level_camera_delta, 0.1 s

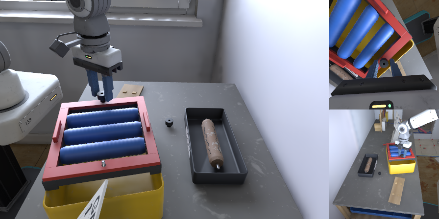R -150 315 508, -1 100 0, -86 -1 50, 33. Camera 482, 1 58 82, 100 -3 0

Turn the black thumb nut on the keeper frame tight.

R500500500500439500500
